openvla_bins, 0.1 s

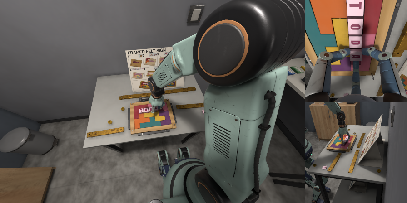R 22 42 694, -1 52 85, 37 -79 49, 31, tips 0 -24 146, 21 12 146, -19 11 145. Base. Camera 656, 0 -53 -85

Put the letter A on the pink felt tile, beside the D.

128 129 130 128 128 128 28 128 128 128 128 128 128 128 128 128 128 128 128
